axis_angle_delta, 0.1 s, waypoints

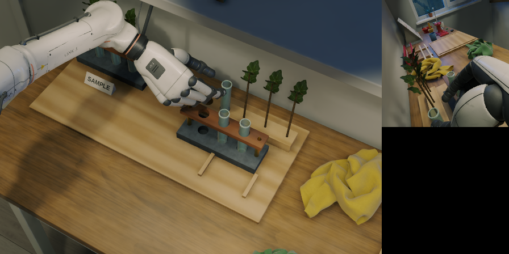R 689 -426 159, 46 -62 -64, -80 -60 0, 23, tips 22 36 176, 22 98 178, 9 62 105, -14 57 94, -30 55 84. Camera -172 -603 1194, 56 15 -81, 26 -97 0

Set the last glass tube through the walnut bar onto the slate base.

position: 0.4 -0.5 -0.5; rotation: -0.34 -0.84 -0.42 0.4; gripper: 2.4; thumb: -0.1 0.0 0.0; index: 0.0 -0.1 0.0; middle: 0.0 0.0 0.0; ring: 0.0 0.0 -0.1; little: 0.0 0.0 0.0
